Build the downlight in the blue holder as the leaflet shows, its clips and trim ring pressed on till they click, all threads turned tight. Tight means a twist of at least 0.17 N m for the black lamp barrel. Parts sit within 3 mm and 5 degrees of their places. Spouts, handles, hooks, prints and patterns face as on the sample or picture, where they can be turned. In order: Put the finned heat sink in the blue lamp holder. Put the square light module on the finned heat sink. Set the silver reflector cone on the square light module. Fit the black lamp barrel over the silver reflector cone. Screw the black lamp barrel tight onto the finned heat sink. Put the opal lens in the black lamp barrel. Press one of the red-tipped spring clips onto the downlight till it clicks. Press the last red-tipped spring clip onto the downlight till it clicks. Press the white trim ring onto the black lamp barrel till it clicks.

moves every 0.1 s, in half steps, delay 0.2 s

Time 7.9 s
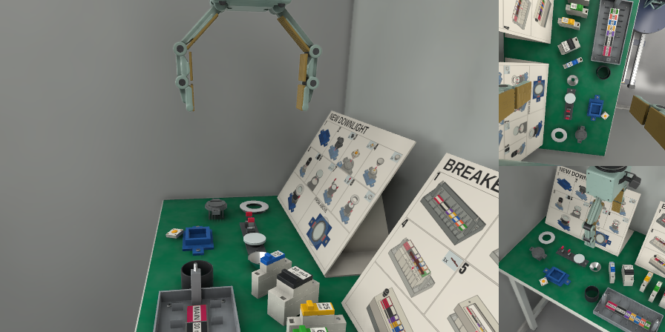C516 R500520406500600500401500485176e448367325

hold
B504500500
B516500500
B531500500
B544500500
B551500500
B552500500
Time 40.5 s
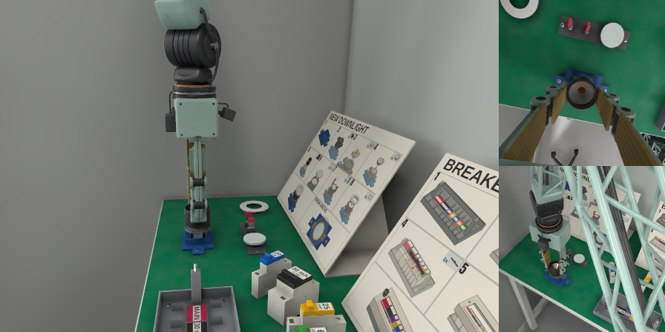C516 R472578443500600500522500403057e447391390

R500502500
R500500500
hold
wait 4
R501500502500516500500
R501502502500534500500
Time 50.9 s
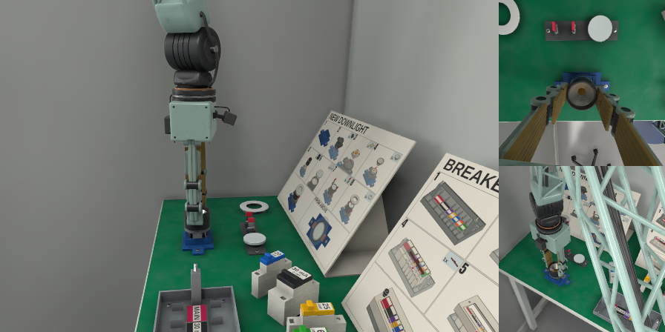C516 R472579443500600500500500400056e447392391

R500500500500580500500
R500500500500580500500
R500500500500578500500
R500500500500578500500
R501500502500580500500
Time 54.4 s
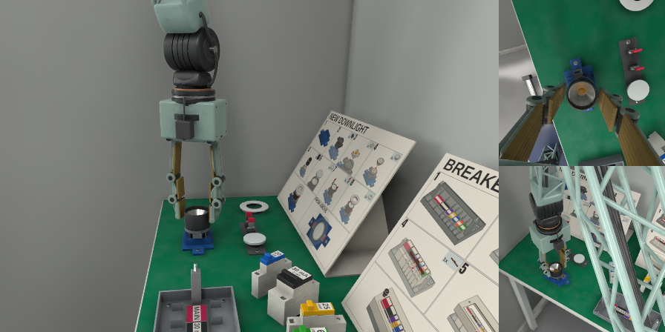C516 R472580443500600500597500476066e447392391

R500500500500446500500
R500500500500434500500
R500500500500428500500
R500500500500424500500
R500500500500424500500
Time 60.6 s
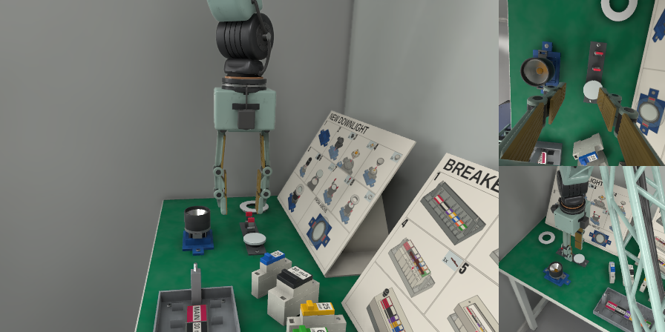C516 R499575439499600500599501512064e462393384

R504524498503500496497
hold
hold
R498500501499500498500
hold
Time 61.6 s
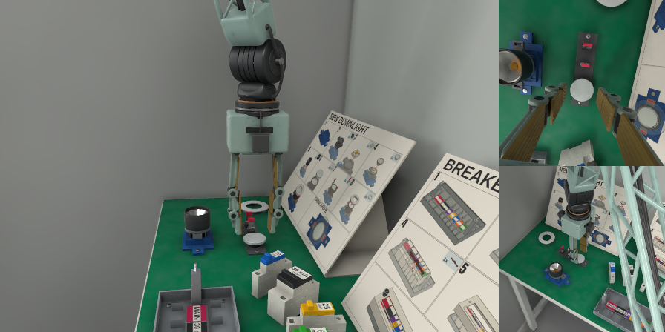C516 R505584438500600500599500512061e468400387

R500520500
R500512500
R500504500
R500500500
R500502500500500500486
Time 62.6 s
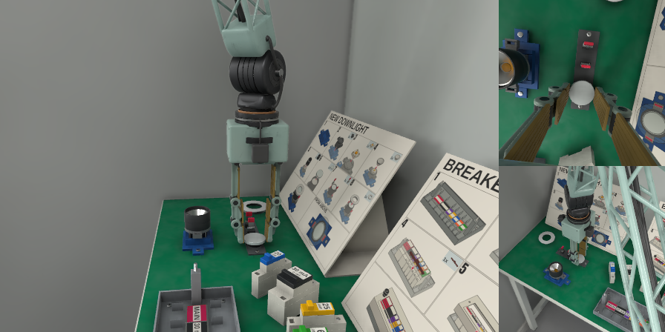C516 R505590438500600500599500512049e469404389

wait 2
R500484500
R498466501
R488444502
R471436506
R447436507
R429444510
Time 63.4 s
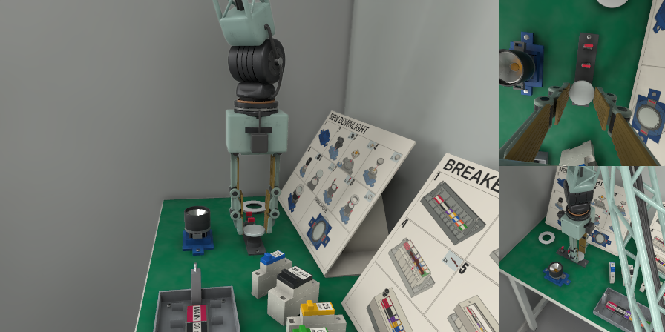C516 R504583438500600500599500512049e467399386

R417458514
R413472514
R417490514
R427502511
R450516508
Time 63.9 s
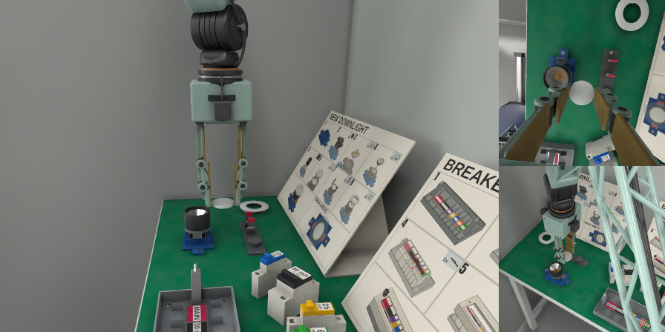C516 R487570440501600501599499512049e451387383

R472522503
R491516500
hold
hold
hold
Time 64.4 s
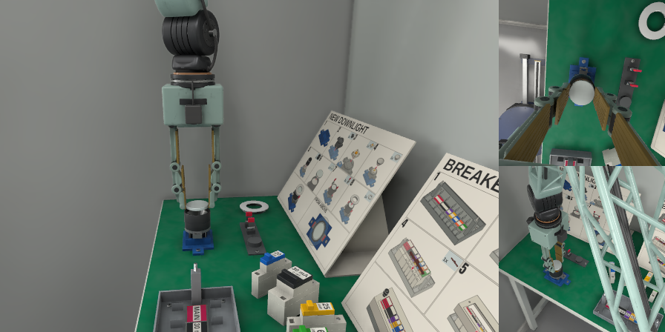C516 R473572442501600500599499512049e444387387

hold
R500502500
R499506503
R499510503
R500510500
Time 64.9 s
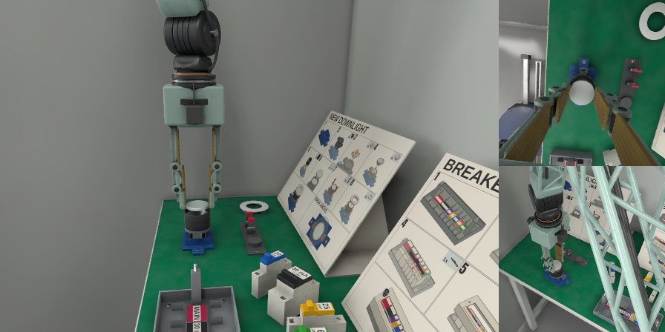C516 R473572442500600500599500512049e445387387

R500508500
R500506500
hold
hold
hold
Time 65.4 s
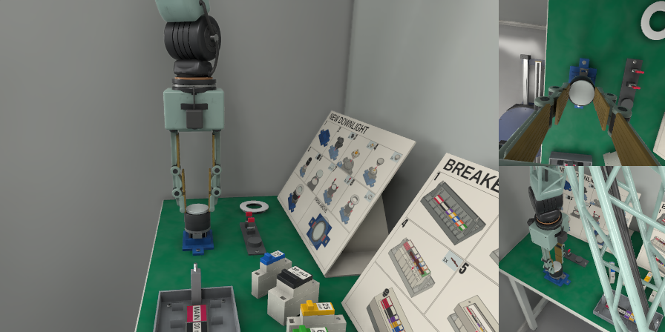C516 R473574443500600500599500512049e445389388

R500500500500500500508
hold
hold
hold
hold
hold
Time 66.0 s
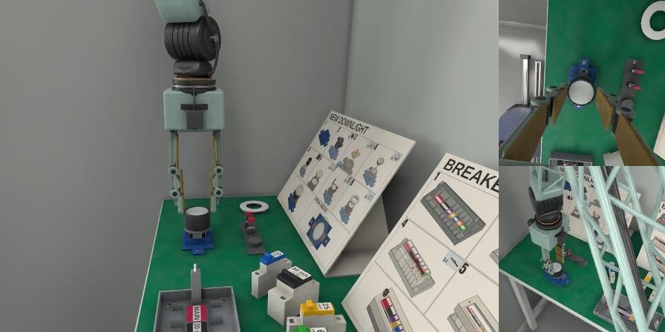C516 R473574443500600500599500512057e446389388

R500488500
R503474501500500500495
R518472504
R535482511500500500487
R557494518
R572502526500498500491
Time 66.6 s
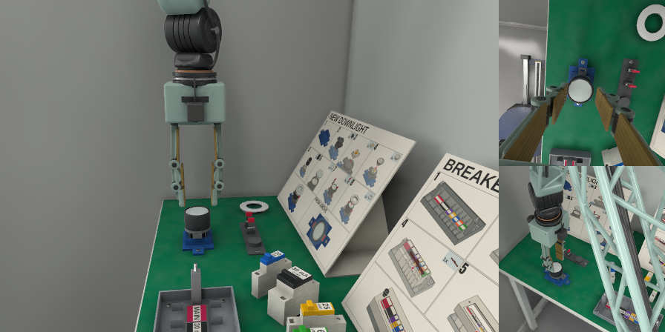C516 R474570443500600500599500512052e445387386

R582512528
R581522526500498500493
R573528523
R560532521
R539530514
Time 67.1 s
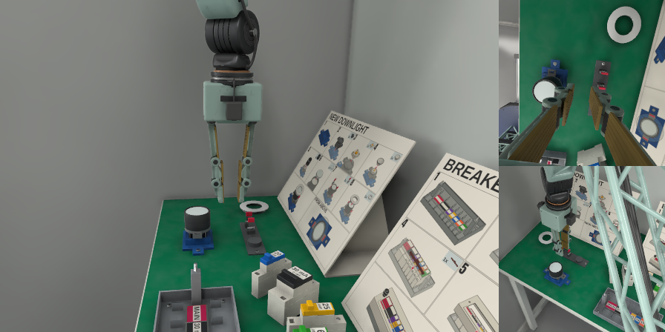C516 R491571449499600499599501513032e456394388

R522526507
R507516501
R500506500503498496500
hold
hold
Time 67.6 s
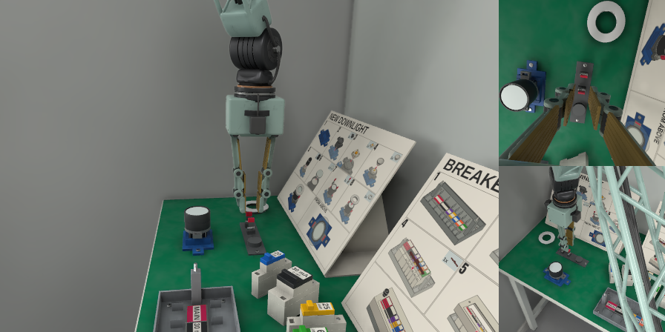C516 R503579453499600499599501514028e463402391

R500512500
R500522500
R500528500
R500524500
R500522500
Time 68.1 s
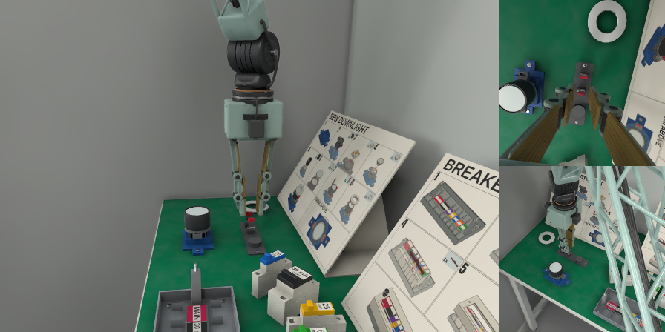C516 R503581453500600500599500515028e464403392

R500522500
hold
hold
R500498500
R500500500500500500481
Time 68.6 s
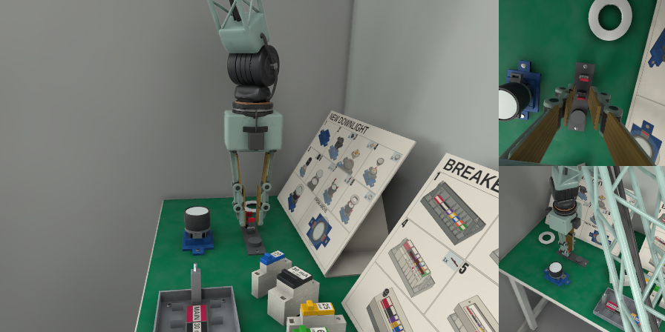C516 R503587453500600500599500515028e465407394

hold
hold
hold
hold
hold
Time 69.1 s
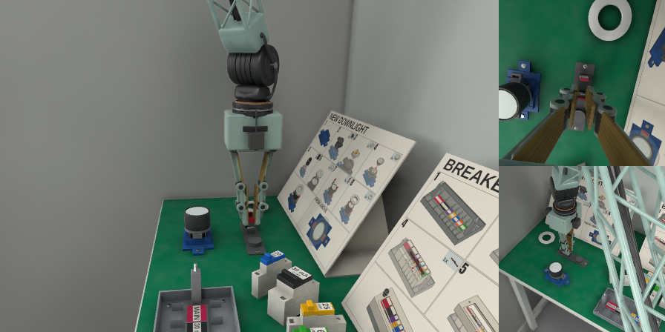C516 R503587453500600500599500515014e465407394

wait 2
R500482500
R497464499
R488452499
R474454502500502500500
R448450504
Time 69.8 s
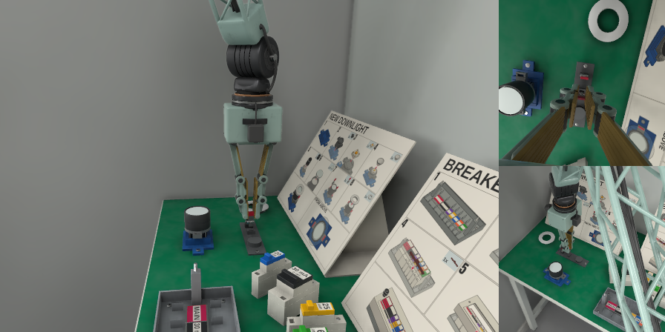C516 R502581453500600501599500515013e464404393

R425448503
R410456504498502501500
R405468504
R415494505
R432514503497500504500
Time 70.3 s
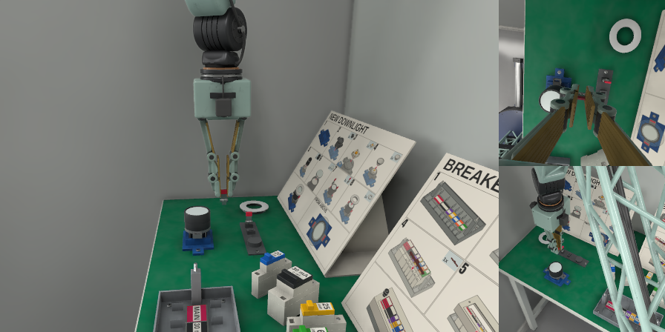C516 R486569453501600501599499513013e451392389

R459532503
R482534500
R496522500
hold
R500500500
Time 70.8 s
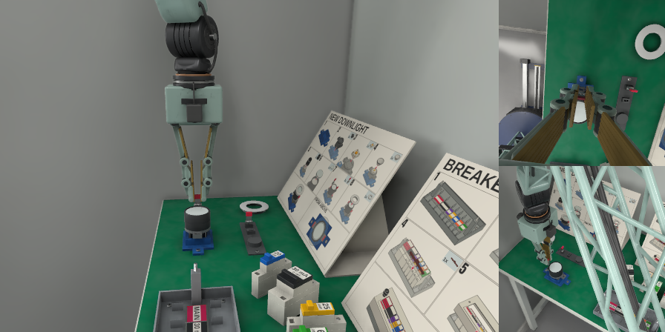C516 R471574454500600499599500513013e443392393

hold
R500502500500500500490
R500504500
R500508500
R500514500
R500518500
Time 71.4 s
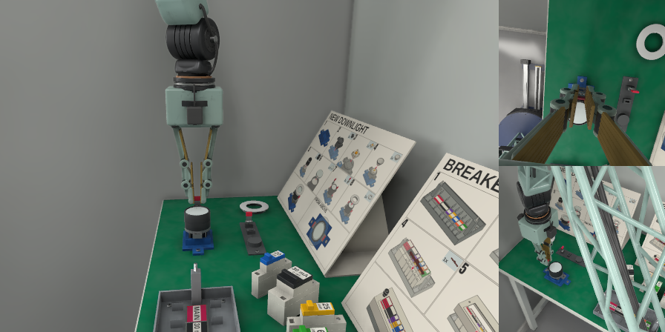C516 R471574454500600500599500513013e443392393

R500518500
R500516500
R500512500
R500512500
R500514500
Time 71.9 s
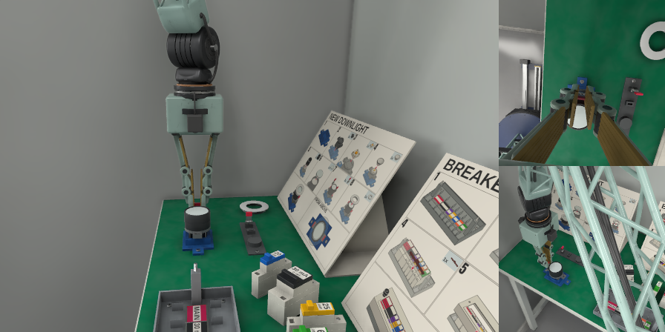C516 R471578454500600500599500513013e444395395

R502516499
R500518496
R500524496
R501532493
R501536493
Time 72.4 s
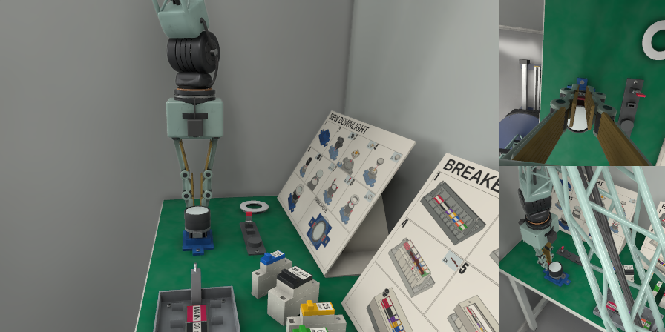C516 R471580454500600500599500513013e445397397

R501538493
hold
hold
R501524493
R500512496
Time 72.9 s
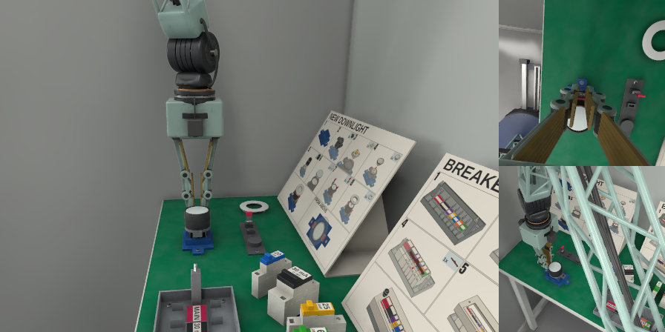C516 R471581454500600499599500513013e445397397

R501506497
R500500500500500500512
hold
hold
hold
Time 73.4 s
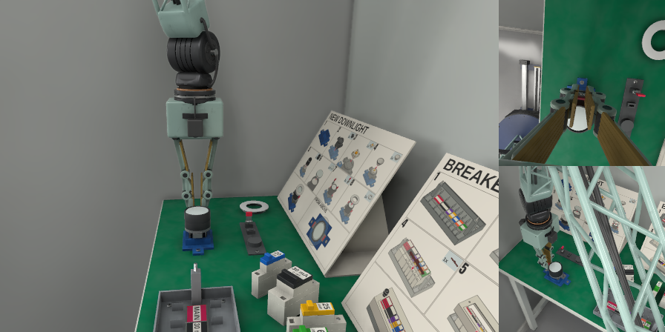C516 R471580454500600500599500513013e445396396

hold
hold
R500482500
R502466499
R507458501
R518462504
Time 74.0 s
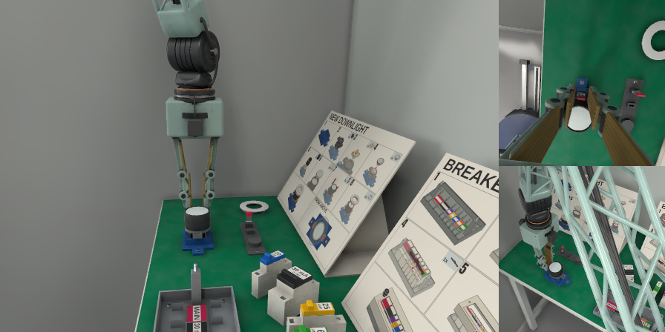C516 R471579454500600500599500513025e445396396

R541474506
R564488507
R582506512500498500500
R590516512
R585526512
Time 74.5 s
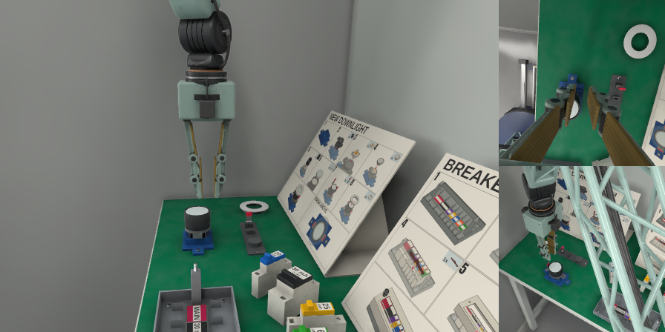C516 R480571455500600500599500513025e448392391

R575528511
R551528507501498497500
R530524502
R513514503
R503504501
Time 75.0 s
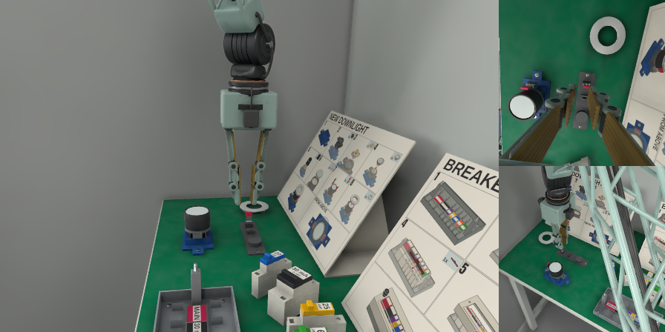C516 R500577458498600499599502514025e461403393

hold
hold
R500512500
R498522501
R498528501
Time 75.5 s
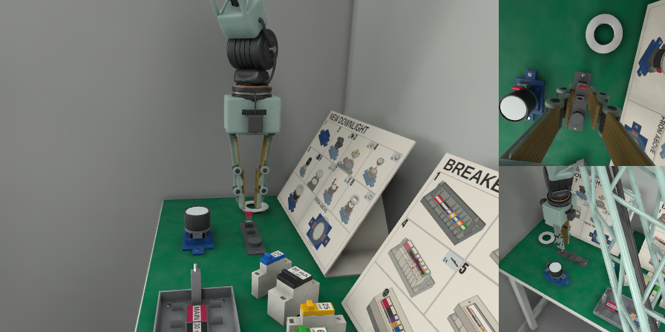C516 R502579458500600500599500515025e462404394

R500526500
R500524500
R500520500
R500510500
hold
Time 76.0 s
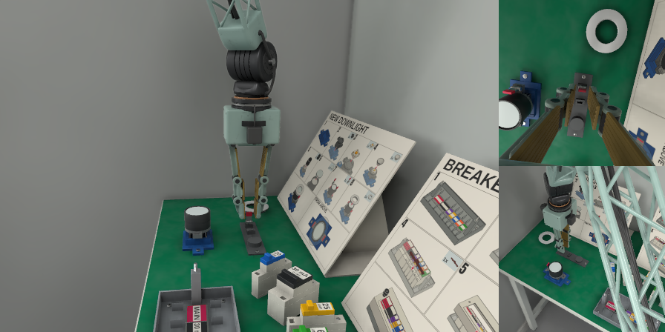C516 R502585458500600500599500515025e463408397

hold
R500500500500500500484
hold
hold
hold
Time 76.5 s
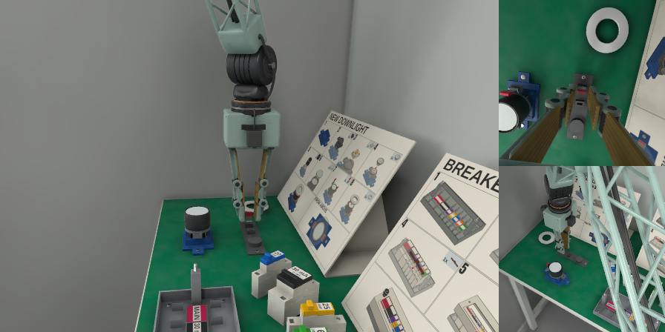C516 R502587458500600500599500515025e464409397

hold
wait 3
R500482500
R499464498
R491452491
R482452482
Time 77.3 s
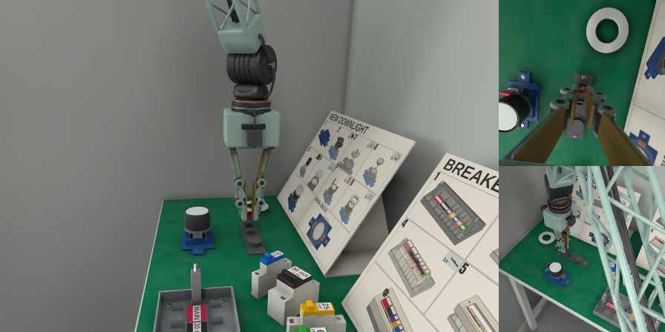C516 R502586459500600500599500515013e463408396

R465448466
R448444452498502501500
R438448440
R433456435
R431470432
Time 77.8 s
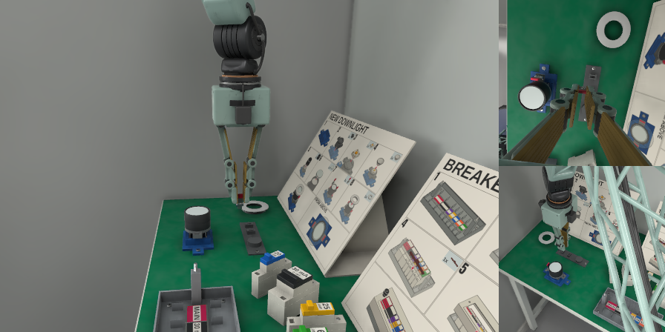C516 R496573453501600501599499514013e456394388

R433488435
R445518445
R460540462
R480546479
R491538491
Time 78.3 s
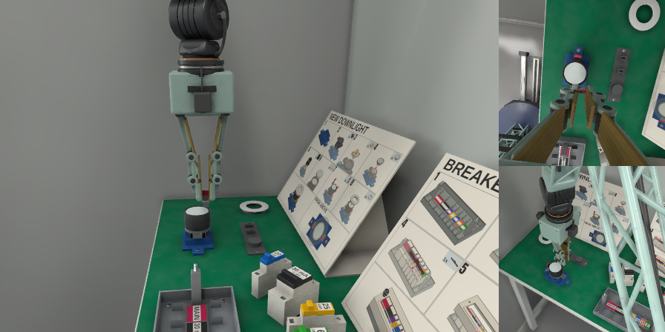C516 R478565436501600502599499514013e446381379

R498522496
hold
hold
hold
R500504500500502500490
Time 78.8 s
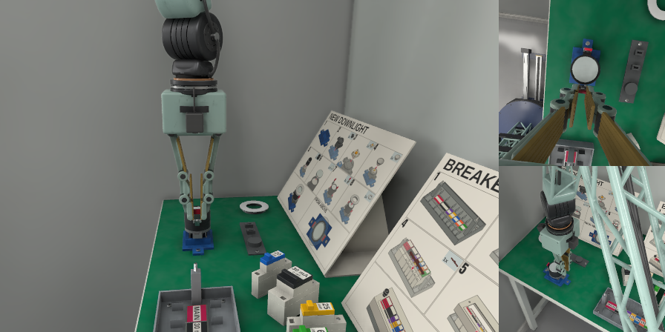C516 R474574431500600500599500514013e448385383

R501508502
R501514502
R500518500
R500518500
R500516500
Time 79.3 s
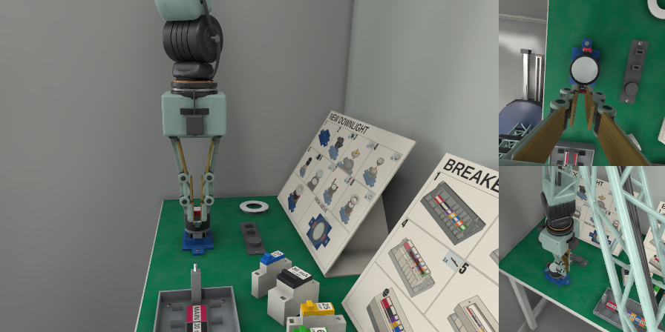C516 R474575432500600500599500513013e448386384

R500514500
R500512500
R498514501
R499516503
R499518503
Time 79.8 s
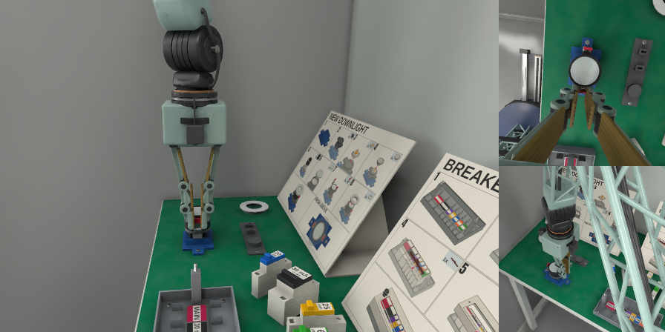C516 R474580432500600500599500513013e450389387

R498526505500498500500
R498532505
R499538507
R499540507
hold
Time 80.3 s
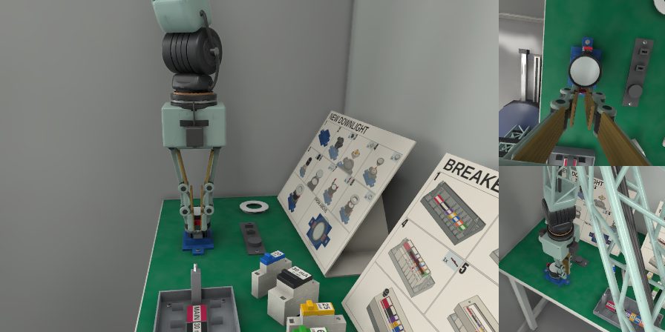C516 R474580432500600500599500513013e450390387

hold
R498526505
R499514503
R499506503
R498500501500500500512
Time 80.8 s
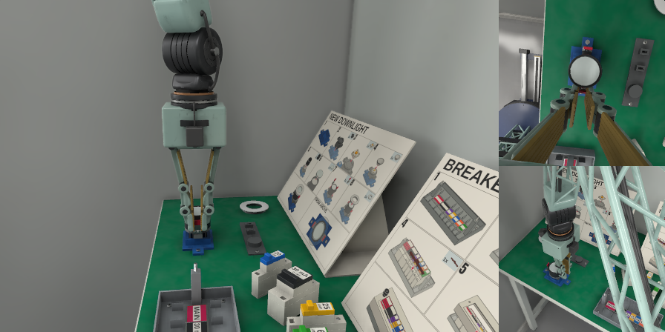C516 R474580432500600500599500513013e450390387

hold
hold
hold
hold
hold
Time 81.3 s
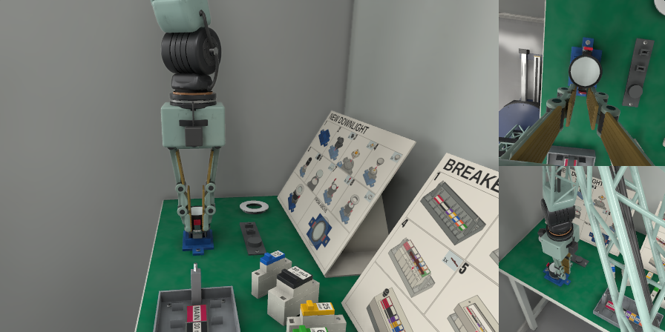C516 R474581432500600500599500513025e449389387

hold
R500480500
R500460500
R501450502
R507454510500500500509
R517468529
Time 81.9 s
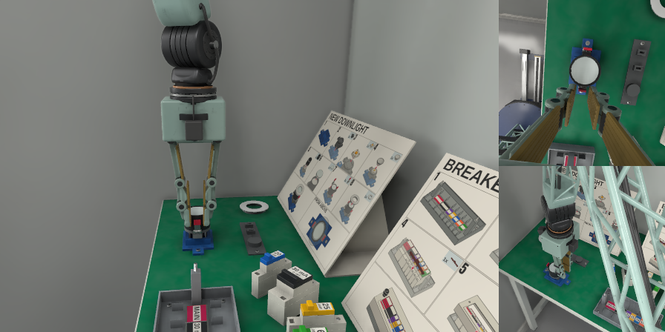C516 R474578432500600500599500513025e448386384

R527482553498500501520
R540502578
R548512590500500500515
R550520593
R550522593502500499515
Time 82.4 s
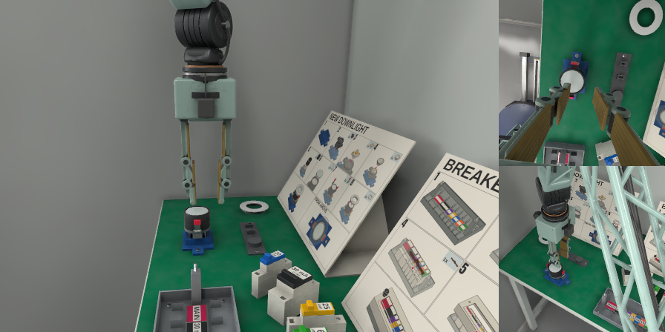C516 R478568440500600500599500513046e448387385

R549526592
R549530592505500497515
R549532592
R548536590505500497513
R546540584
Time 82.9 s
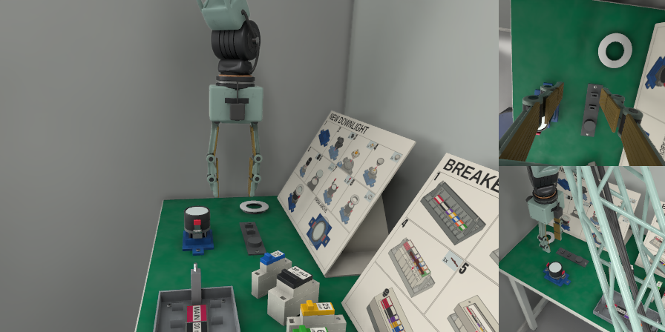C516 R493575468499600498599501513079e456404398

R538542575
R527538553
R516532532
R507518514
hold
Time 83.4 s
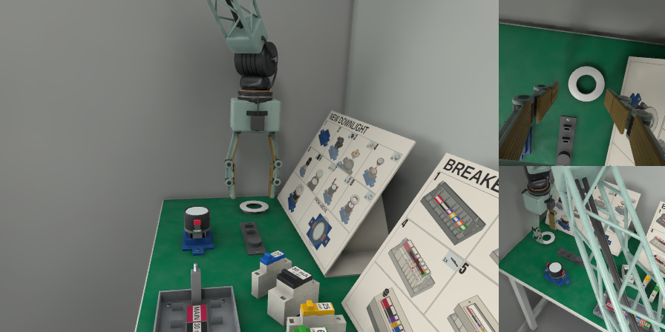C516 R504584488499600498599502513092e462425410

hold
hold
R500514500
R500524500
R500530500
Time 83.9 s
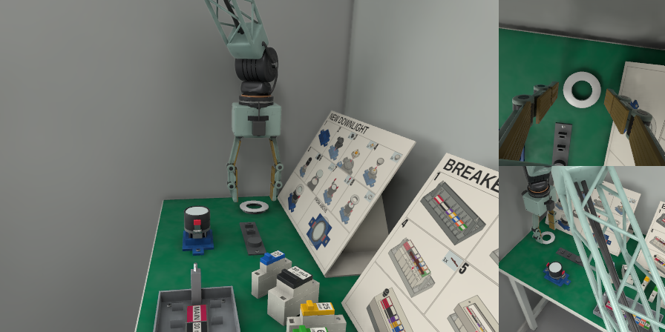C516 R505587490500600500599500513092e462426410

R500524500
R501514502
R502506499
hold
R500500500500500500483
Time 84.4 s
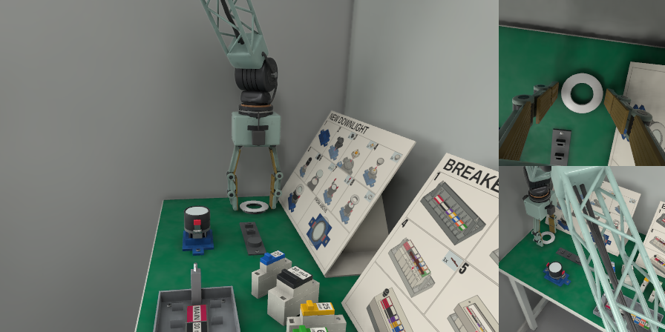C516 R505593490500600500599500513092e463430412

hold
hold
hold
hold
hold
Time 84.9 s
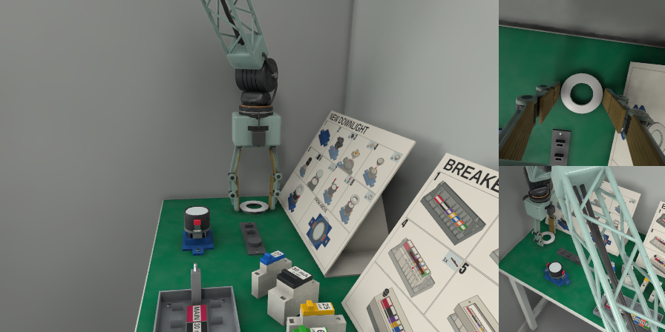C516 R505593490500600500599500513079e463430412

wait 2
R499486498
R497470495
R488456481
R475456465
R462456448
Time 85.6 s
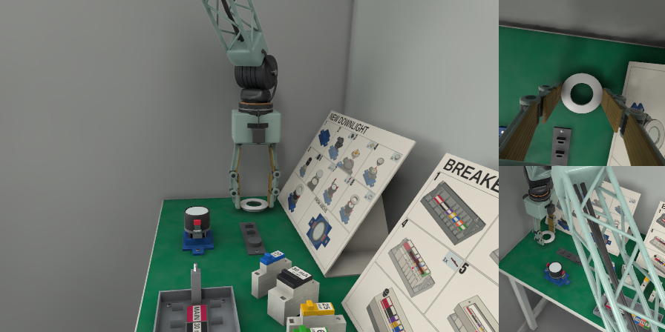C516 R505590489500600501599500513078e462428411

R453454434
R449458427
R448462425
R447466424
R445468423
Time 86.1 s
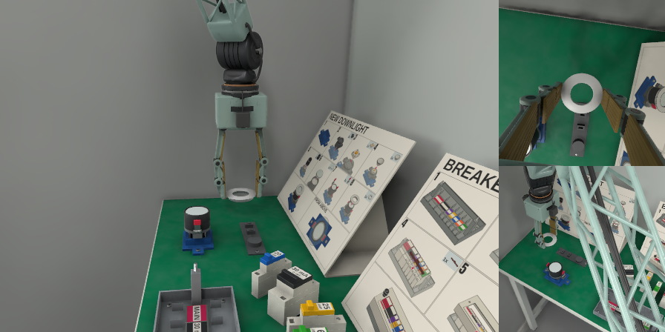C516 R495578475501600502599498513078e456408401

R445474423
R445480423
R449488427495500503500
R456498437
R470510455
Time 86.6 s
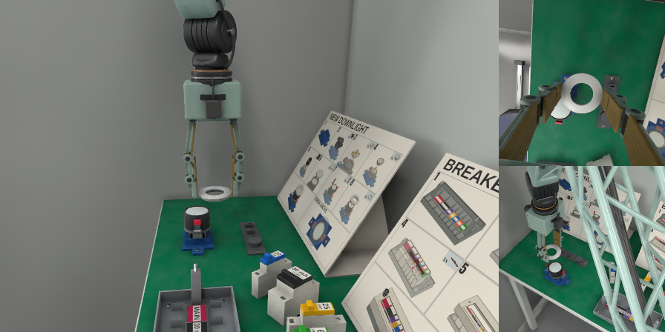C516 R480570453501600502599499513078e447390389

R483516475
R493514490
hold
hold
hold
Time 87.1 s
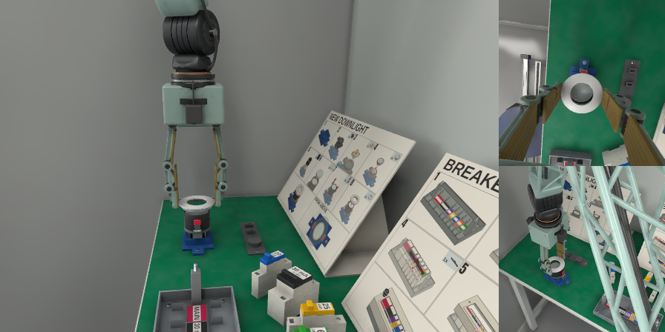C516 R472572443500600500599500513078e445387387

R500504500500500500490
R500508500
R500514500
R500514500
R500514500
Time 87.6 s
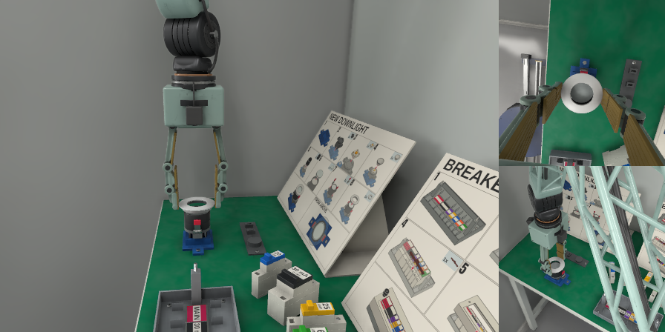C516 R472573443500600500599500513078e445388388

R500512500
R500512500502502499500
R500514500502504499500
R500518500500504500500
R501524502500506500500
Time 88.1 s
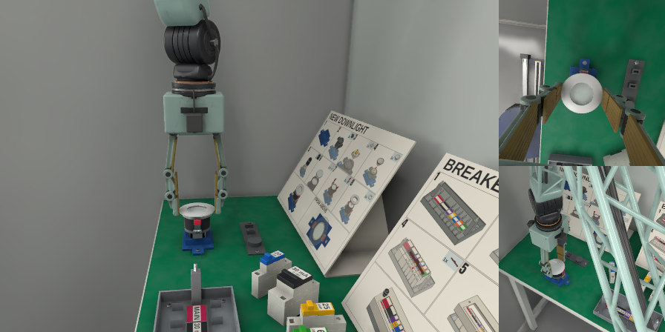C516 R472576443500600500599500513078e446390389

R500530500500506500500
R500536500500506500500
hold
hold
R500524500500506500500
